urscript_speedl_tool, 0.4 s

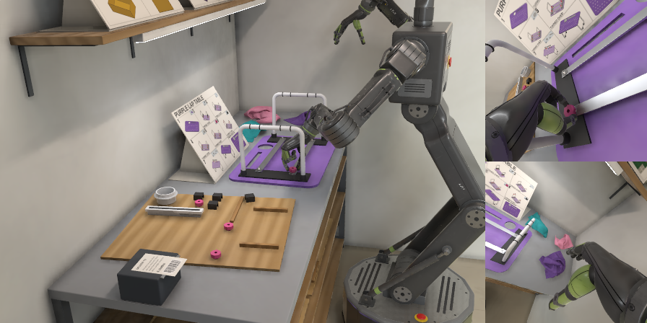R 447 332 2209, 1 100 0, -90 1 43, 96, tips 15 -12 123, 21 106 124, 4 106 125, -13 107 122, -28 104 102. L 151 702 1706, -1 99 -15, 99 -1 -12, 10, tips 21 -30 124, 15 -65 125, 7 -45 63, -10 -41 57, -22 -41 51. Base. Camera 742, -2 36 93, 100 5 0

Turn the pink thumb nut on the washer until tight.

speedl(in_tool([0.000, 0.000, 0.000, 0.00, 0.00, 0.00]), a=5) # right
rq_move(0) # right
set_thumb([0.000, 0.000, 0.000]) # right
set_index([0.000, 0.000, 0.000]) # right
set_middle([0.000, 0.000, 0.000]) # right
set_ring([0.000, 0.000, 0.000]) # right
set_little([0.000, 0.000, 0.000]) # right
speedl(in_tool([0.001, -0.001, 0.000, 0.04, 0.00, 0.11]), a=5) # left
rq_move(255) # left
set_thumb([-0.004, -0.001, 0.000]) # left
set_index([0.000, 0.000, 0.000]) # left
set_middle([0.000, 0.000, 0.000]) # left
set_ring([0.001, -0.004, 0.001]) # left
set_little([0.000, 0.000, 0.000]) # left
set_base([0.000, 0.000, 0.000])
